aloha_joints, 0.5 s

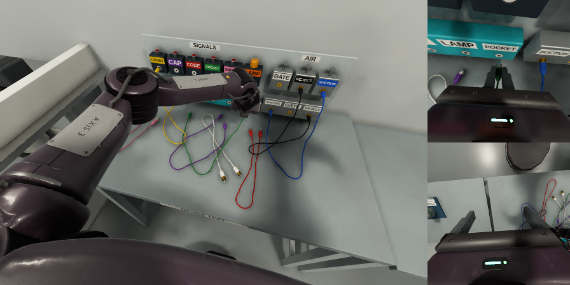R joints 12 146 5 111 -84 58 111, 343 -385 381, 0 0 -100, 0 100 0, 110. L joints 87 8 -105 57 -48 -24 -44, 731 24 63, 64 -1 -76, -1 -100 1, 13. Torso joints 739. Base. Head 14 52. Camera 128 16 583, 60 15 -79, 24 -97 0
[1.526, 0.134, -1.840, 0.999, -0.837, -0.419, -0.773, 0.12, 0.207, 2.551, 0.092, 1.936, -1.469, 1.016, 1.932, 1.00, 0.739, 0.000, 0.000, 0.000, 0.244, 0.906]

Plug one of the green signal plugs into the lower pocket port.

[1.519, 0.102, -1.843, 0.918, -0.820, -0.383, -0.809, 0.00, 0.207, 2.551, 0.092, 1.935, -1.469, 1.016, 1.931, 1.00, 0.739, 0.000, 0.000, 0.000, 0.243, 0.906]
